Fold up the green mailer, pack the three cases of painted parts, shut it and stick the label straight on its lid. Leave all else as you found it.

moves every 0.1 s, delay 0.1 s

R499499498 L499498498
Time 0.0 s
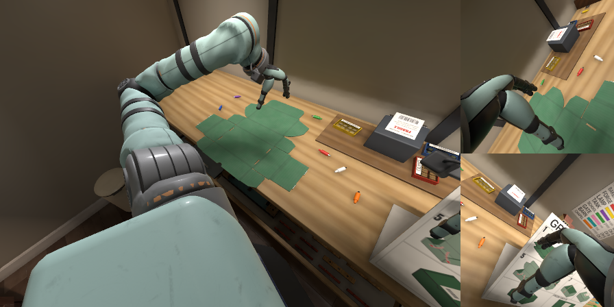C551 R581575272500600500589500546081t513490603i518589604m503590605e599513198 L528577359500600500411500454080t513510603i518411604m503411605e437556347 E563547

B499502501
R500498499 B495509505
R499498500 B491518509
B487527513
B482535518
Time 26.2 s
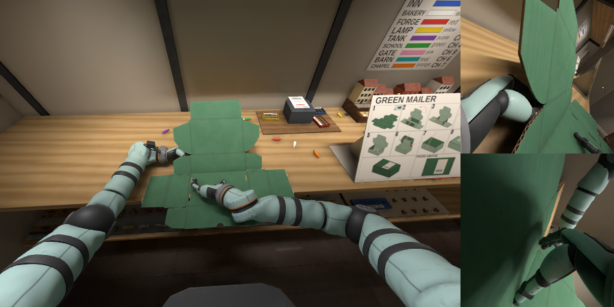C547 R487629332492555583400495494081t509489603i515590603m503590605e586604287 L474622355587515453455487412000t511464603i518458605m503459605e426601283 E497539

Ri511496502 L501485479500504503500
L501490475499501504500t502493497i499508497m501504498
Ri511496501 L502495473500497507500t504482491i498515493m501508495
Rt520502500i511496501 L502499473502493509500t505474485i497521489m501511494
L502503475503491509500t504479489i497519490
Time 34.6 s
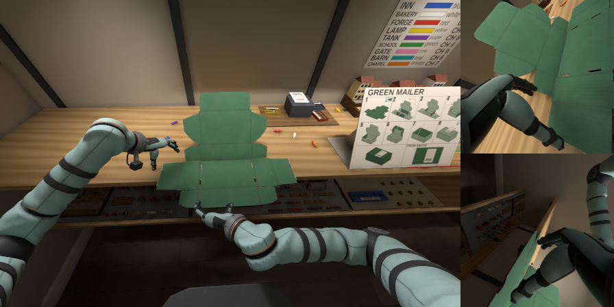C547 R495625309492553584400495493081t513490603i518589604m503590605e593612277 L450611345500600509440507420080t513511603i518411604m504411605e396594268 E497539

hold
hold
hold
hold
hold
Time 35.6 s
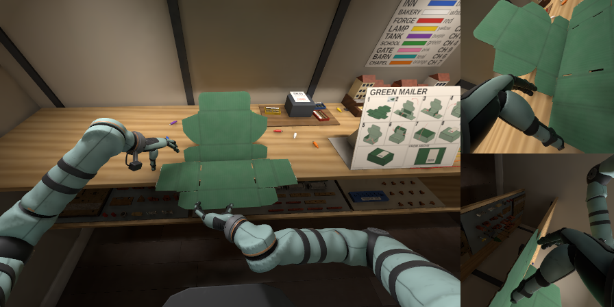C547 R495625308492553584400495493081t513490603i518589604m503590605e593612276 L450610345500600509440507420080t513511603i518411604m504411605e396594267 E497539

hold
hold
hold
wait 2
R505508491500500499500 L511500500501507501500
R509517485500501498500 L522502500501515502500
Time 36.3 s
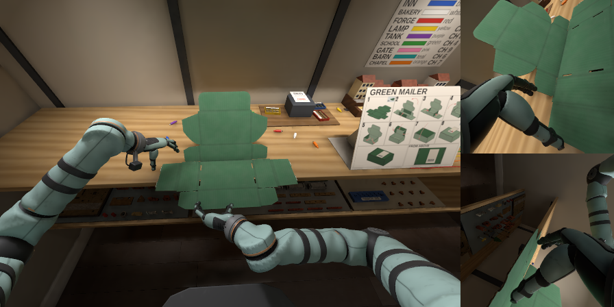C547 R495625308492553584400495493081t513490603i518589604m503590605e593612276 L450611345500600509440507420080t513511603i518411604m504411605e396594267 E497539

R508521486501501497500 L526503500501517502500
R505523491501501496500 L526502500501517502500
R502522497500501496500 L525502500501518501500
R500518503500500496500 L524503501501517501500
R499512508501500497500 L525503501501517502500
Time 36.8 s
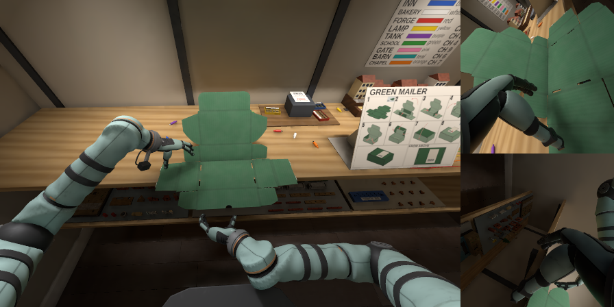C547 R497637303496553585400501495081t513490603i518589604m503590605e595616269 L462613345499599511418506442080t513511603i518411604m504411605e402594274 E497539

R499505513502500498500 L525502501501517502500
R500498517502500499500e498492514 L525502500501517502500
R500494518502500500500 L525503500502517501500
R500495512 L525503500502517501500
L524504500501516502500
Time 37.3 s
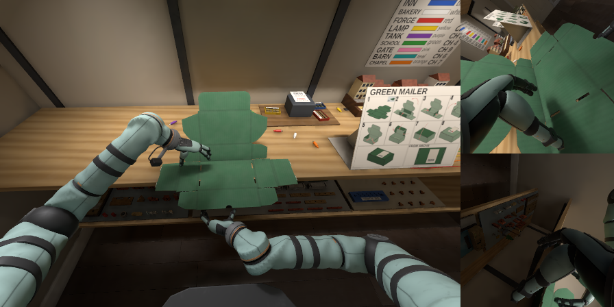C547 R497639311498550586400505495081t513490603i518589604m503590605e594613273 L476615346500599513404504472080t513511603i518411604m504411605e412594281 E497539

L525506501501513502500
R500498499 L525509502501509501500e525504509
L523513503501505500500e524507505
L520516503500502500500e521507503
L515517502500501500500
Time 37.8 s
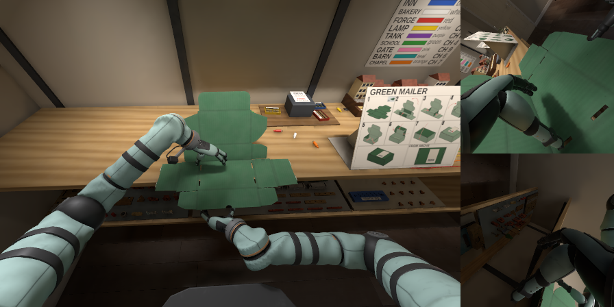C547 R497639312498550587400505495081t513490603i518589604m503590605e593613274 L490622348501599514400502494080t513511603i518411604m504411605e426595287 E497539

L510516501
L505515500
L502514499
L499508499
hold
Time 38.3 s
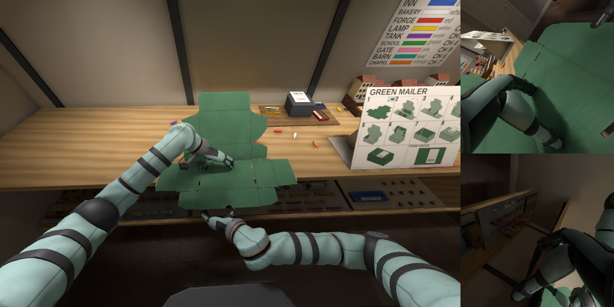C547 R497639312498550587400505495081t513490603i518589604m503590605e594613274 L494629350502599514400502494080t512512603i518411604m503411605e429598286 E497539

hold
Lt502499501
L499507500t502498501m501499501
R500499500 Lm501499501
Lt502498501
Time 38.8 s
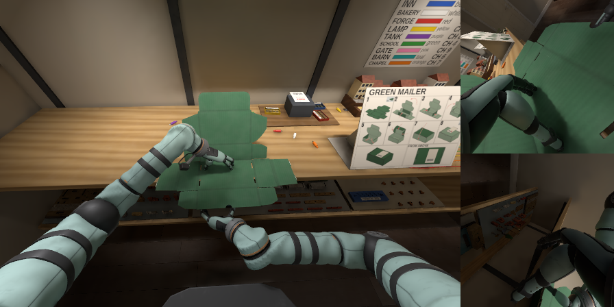C547 R497639313498550587400505495081t513490603i518589604m503590605e593613275 L494629350502599515400503494080t512512603i518411604m503411605e429598287 E497539

R500499501
hold
Lt503497501m502498501
hold
Li501502500
R500495498 Li500501500
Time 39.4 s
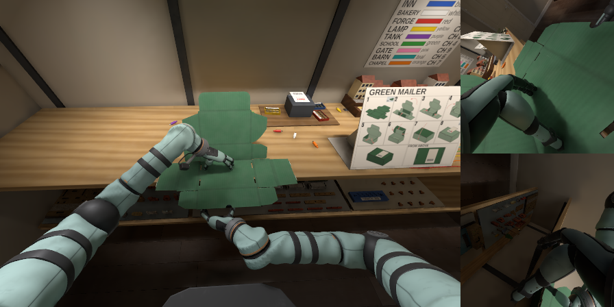C547 R497639313498550587400505495081t513490603i518589604m503590605e593613275 L494629350502599515400503494080t512511603i518411604m503411605e429598287 E497539

R500487496501499499500 Li500499500
R501480497501498498500 Li500499500
R501474499500497498500 Lt503496501
R501472503496496498500 Lm501498501
R500471509492496500500
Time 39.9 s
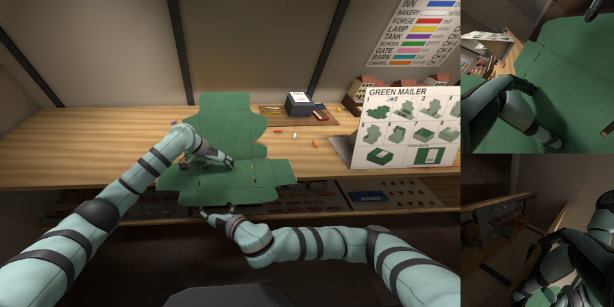C547 R497629312496551586401508491081t513490603i518589604m505590605e594609280 L494629350502599515400503494080t512511603i518411604m504411605e429598287 E497539

R500472514490497502500m498500500
R500475518489498503500m497500500
R499480522488498503500 Lt503495501
R499485525488500503500t497500500
R500489527489501504500t496500500m496500500 Lt504495501
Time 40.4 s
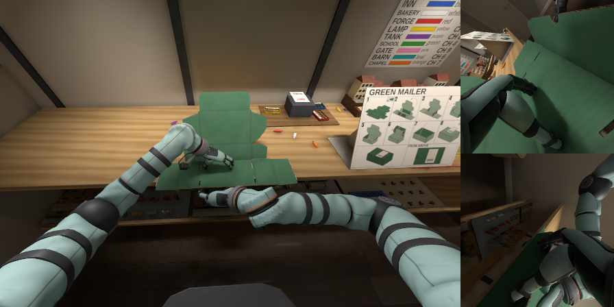C547 R496619320491566574401503485081t515489603i518589604m505590605e595597290 L494629350502599515400503494080t512511603i518411604m503410605e429598287 E497539

R500494528490502503500 Lt504495501
R499500528490504502500m496500500 Lt504494501
R499505527490505501500m496499500 Lt504495501
R500507523492504501500t501500500 Lt504496500
R500507516495503500500
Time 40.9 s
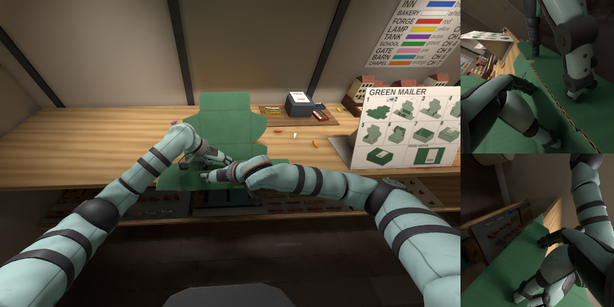C547 R496619334492579560400497490081t511489603i518589604m502591605e593587297 L494629350501599515400502494080t512510603i518411604m503409605e429598287 E497539

R501507510497503499500 Lm501500500
R501506508498502499500m499498500 Lm501501501
R501506508498502499500t501500500
Rm499498501 Lt505496501m502501501
hold
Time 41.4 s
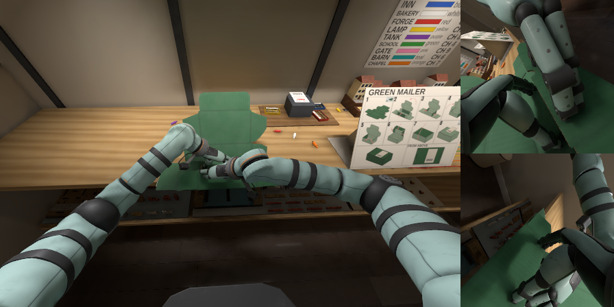C547 R495621337493582557400497492081t512489603i518589604m503591604e592587299 L494629351501599515400502494080t512510602i518411604m503409605e429598288 E497539

Rm499497502
Lm503501501
L500508500t505496501
Rt501501500m499497502
L500508500499500501500
Rm499497503 Lt505496501
Rm499496503 Lm503502501
Rt500502500
hold
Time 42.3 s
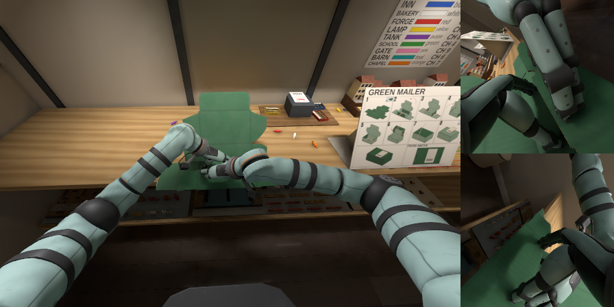C547 R495621337492581558400497492081t513489603i518589604m503590606e592587299 L494629351501599515400502494080t513510602i518411604m503410605e429598288 E497539

R502501501499501498500t500502500
R502494493498499499500t500503501m500496501
R502491486498498499500t500500501 Lm502502500
R502492482499498499500
R502495481500498498500t500498500
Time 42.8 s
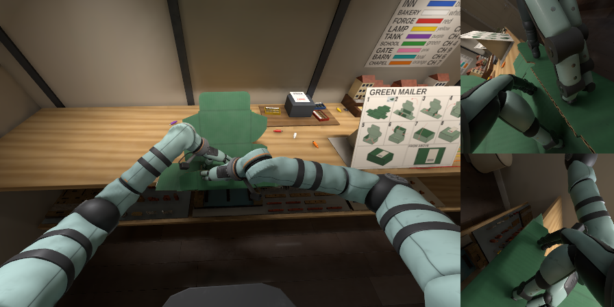C547 R496618332491582556401497489081t513491604i518589604m503588606e593585298 L494629350501599515400502494080t514511602i518411604m505410605e429598287 E497539

R502496482500498498500 Lm501502501
R502499479498498497500t500499500
R501504472496499495500m500500499 Lm501502502
R501505476497500496500m500501499 Lt503496501m500502502
R500503488498500498500m500503499
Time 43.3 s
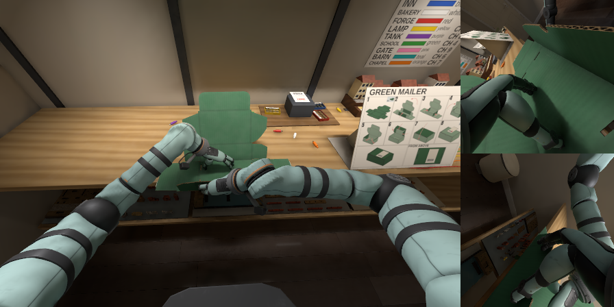C547 R497618319494584554401502486081t513490603i518589604m503587606e594585298 L494629350501599515400502494080t514510602i518411604m504410605e429598287 E497539

hold
Lm500503501
Lt503496500
hold
hold
Lm501503502
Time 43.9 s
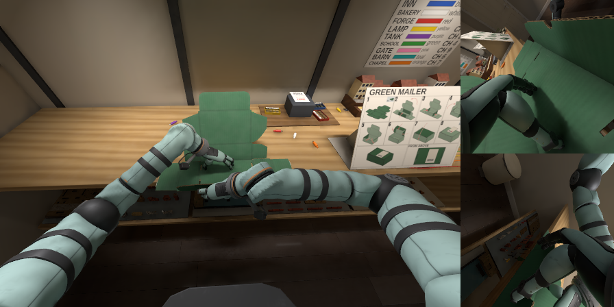C547 R497619317495585553401503486081t513490603i518589604m503589606e594585298 L494629350501599515400502495080t513510602i518411604m504410605e429598287 E497539

Lt502496501
hold
Lt502495501
hold
hold
Lt502495501
hold
hold
Lm500504501
hold
hold
hold
hold
hold
hold
hold
Lm501505501
Lm501505502
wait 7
Lt501495501
hold
hold
Lm501506501
hold
hold
hold
hold
